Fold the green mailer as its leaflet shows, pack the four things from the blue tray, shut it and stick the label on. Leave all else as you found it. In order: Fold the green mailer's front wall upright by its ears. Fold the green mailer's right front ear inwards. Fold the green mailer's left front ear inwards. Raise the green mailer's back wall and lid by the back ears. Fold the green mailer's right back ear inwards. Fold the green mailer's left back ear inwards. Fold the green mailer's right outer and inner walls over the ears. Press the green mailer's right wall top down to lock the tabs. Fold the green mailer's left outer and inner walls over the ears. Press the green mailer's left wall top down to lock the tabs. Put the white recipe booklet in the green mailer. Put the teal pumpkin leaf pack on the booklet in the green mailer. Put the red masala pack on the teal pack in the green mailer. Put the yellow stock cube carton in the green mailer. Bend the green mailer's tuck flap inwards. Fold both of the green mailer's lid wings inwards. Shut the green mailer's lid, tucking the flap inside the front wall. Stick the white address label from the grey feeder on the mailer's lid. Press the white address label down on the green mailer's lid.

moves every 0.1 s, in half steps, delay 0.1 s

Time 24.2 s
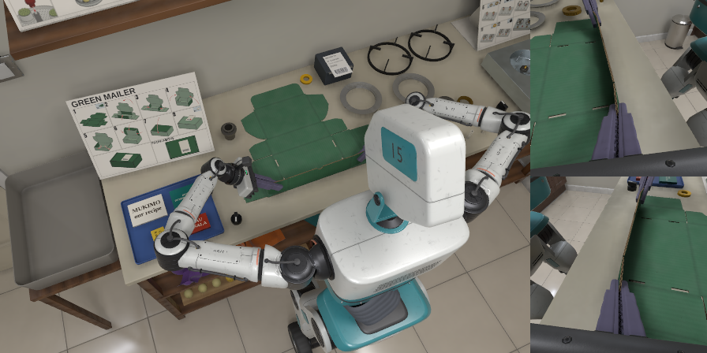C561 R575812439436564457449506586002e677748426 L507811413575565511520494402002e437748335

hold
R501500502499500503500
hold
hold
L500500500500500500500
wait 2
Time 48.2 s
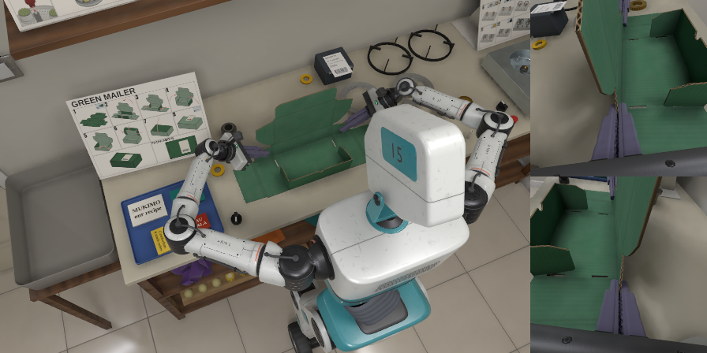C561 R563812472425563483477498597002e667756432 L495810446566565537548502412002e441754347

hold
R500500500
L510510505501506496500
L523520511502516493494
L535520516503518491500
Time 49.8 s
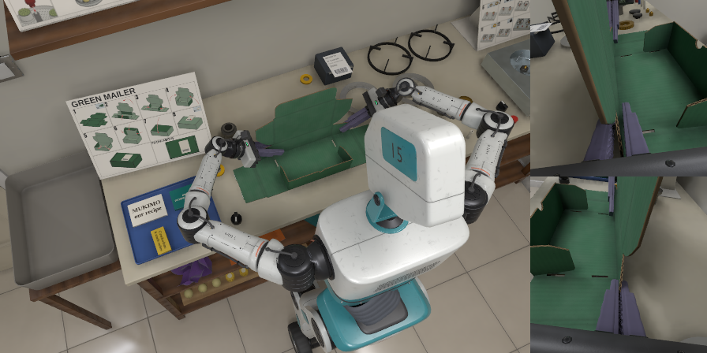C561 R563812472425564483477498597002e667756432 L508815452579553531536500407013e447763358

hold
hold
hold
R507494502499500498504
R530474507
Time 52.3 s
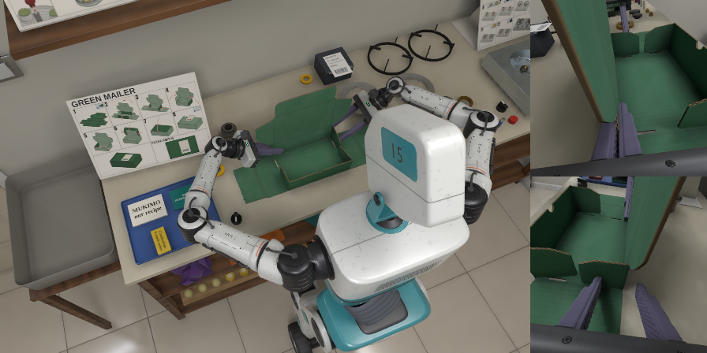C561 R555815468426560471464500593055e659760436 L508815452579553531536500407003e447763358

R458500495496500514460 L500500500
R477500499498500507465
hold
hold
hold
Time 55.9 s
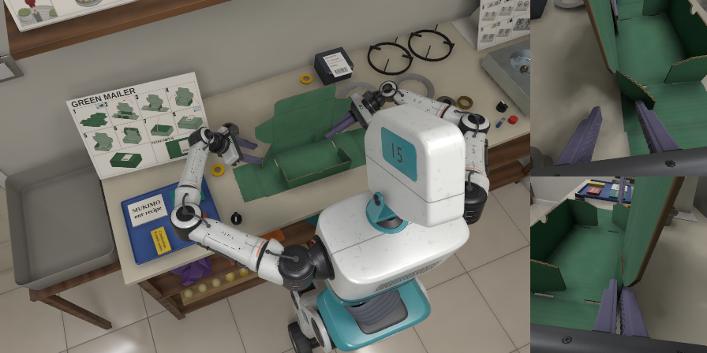C561 R549815467421553469463500593006e655764437 L489814446563573525536501407056e444753355

L549502502508500478497
L549502513509500476500e505526503
L547502520508502478460
L542500526507502483460
L534502525504500488460
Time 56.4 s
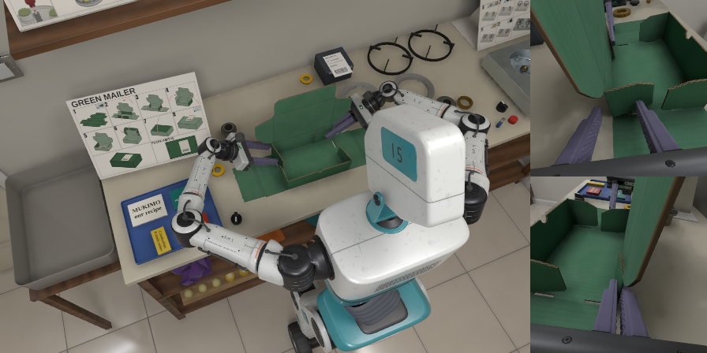C561 R549815467421553469464500593006e655764437 L502815448576558529536500407055e444760354

L518500515502498493481
R496500501
L502500499
L502500499500500500485
hold
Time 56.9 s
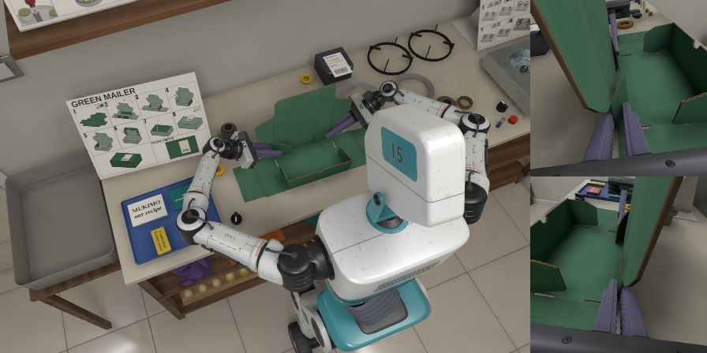C561 R549815467421553469463500593006e655764437 L506815451579553531537500407015e446763357

L501502502
hold
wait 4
R498500501500502500540
R498500501500502500540
R498500501500502500540
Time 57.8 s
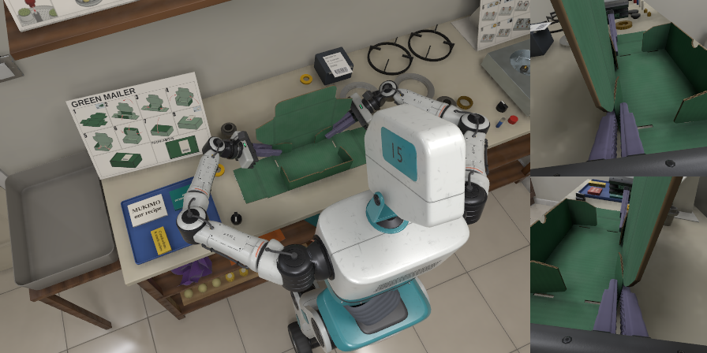C561 R549815467421553468463500593006e654764437 L506815451579553530536499407006e446763357

R498500501500502500540
R498500501500502500540
R501500502500502500524
hold
hold
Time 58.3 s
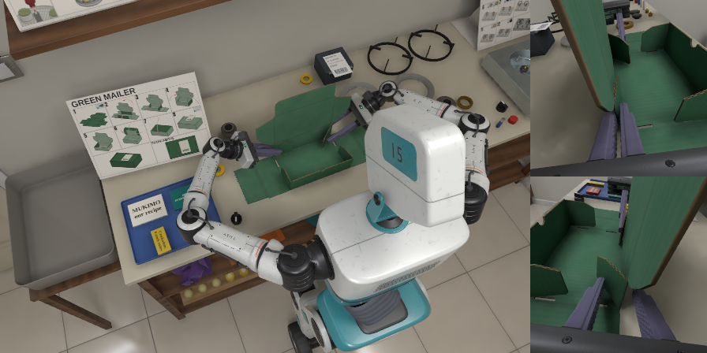C561 R549815467421553469464501593046e655764437 L506815451579553531536499407006e446763357

hold
hold
R503500495502500499508
R514500485503500497500
R529498480504500492500
R540494489504500486500 L498502501501500502500
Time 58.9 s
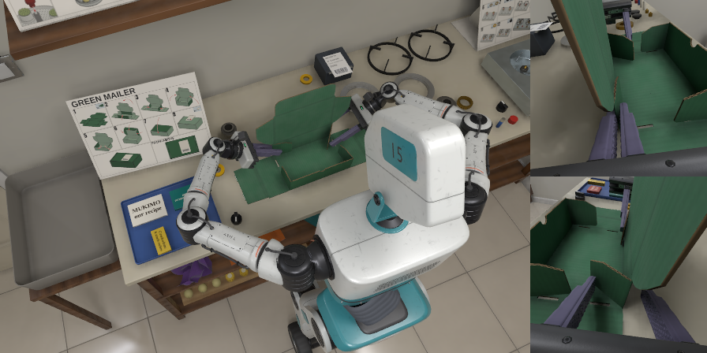C561 R550815466422554470464500593074e657764436 L506815451579553531536499407006e446763357

R546492504506500481496
R547490514508498478500
R548482518513492483483
R558472515530474501500e529476486
R571464512546456516485e541486478
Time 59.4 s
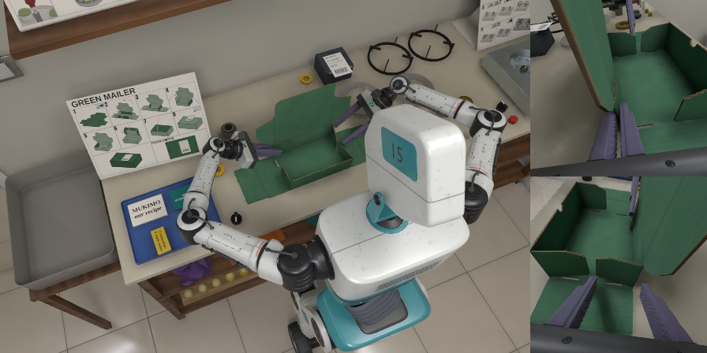C561 R562812467432568473462498592059e663756435 L506815451579553530536500407006e446763357

R576464513551448521500e542494473
R575470515555448520487e535496478
R573480518558450515500e534494476
R573490522561452511486e534496474
R572502527564456508500e539496466
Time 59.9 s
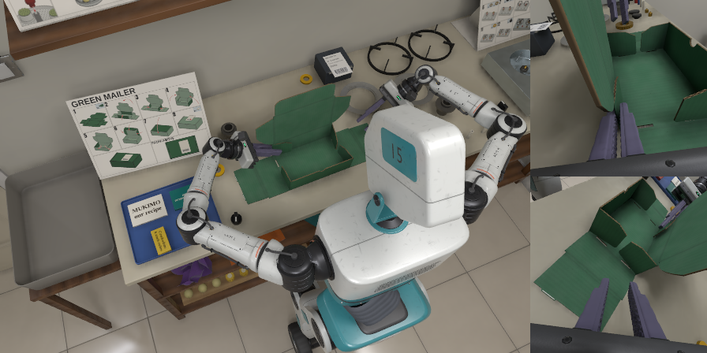C561 R580804470432569476434456560031e674754428 L506815451579553531536500407006e446763357

R568516528563460506490
R555538526556466504500
R539548521545474502500
R520532510525486500500
hold
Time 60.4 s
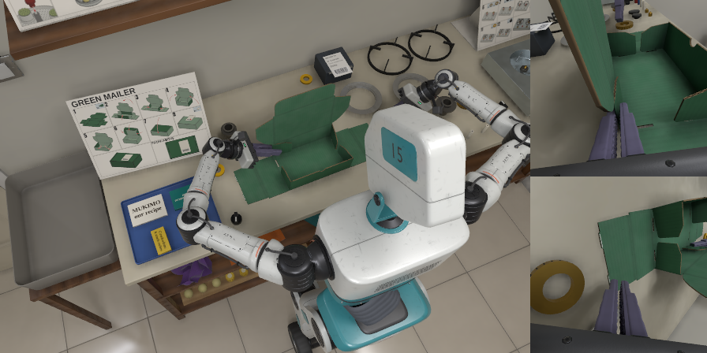C561 R598810478433574492426433497005e683754419 L506815451579553531536500407006e446763357

R498500501500500500500
hold
R498504501 L500494500
R495514504500498500500 L500476500
R492524507 L501454502
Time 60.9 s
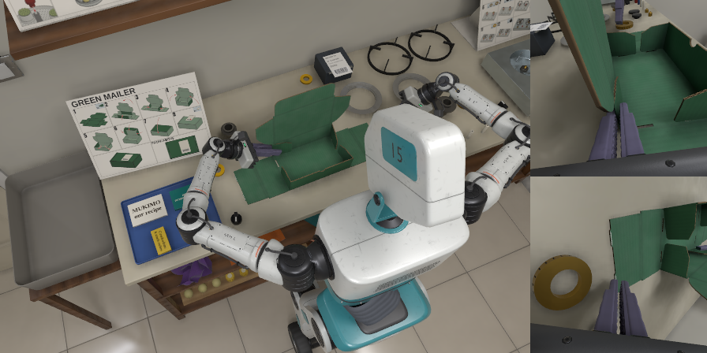C561 R599812478434574494426433493005e684755419 L506814451579553531536500407006e446763357

R490530508500496500500 L501446502
R487526506 L500454500
R482514497 L500474500
R480504492500500500500
R478500491
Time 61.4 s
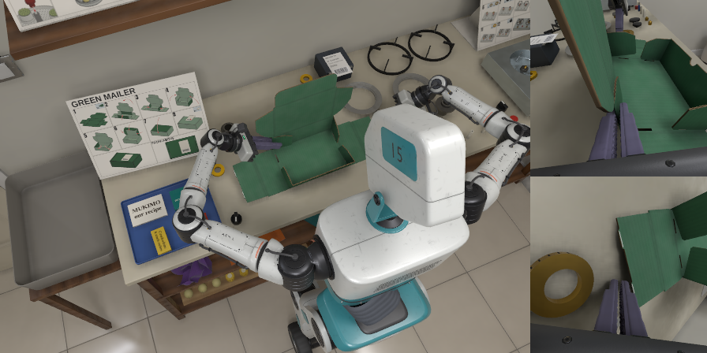C561 R595817479434574492426433491005e680757422 L506804451579553531536500407006e445758356

R477496493501500502500 L501506502
R474482492500500506500 L505524503
R474472492499500509500 L509544501
R475468496497500509500 L511554501
R477462493497498511506 L506550500e506518506
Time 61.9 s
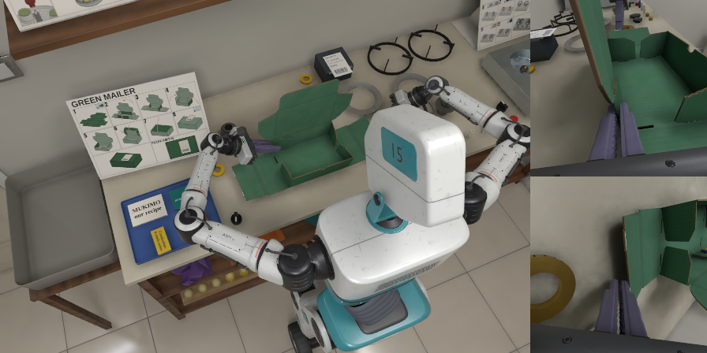C561 R590814477431572492429430492004e680757422 L505810451579553531537500407006e445760356

R474450473500498513500e513486489 L504528499
R468440456498494513526 L504508499
R462440449496480514500
R454450450496466514540
R442466454496464514535
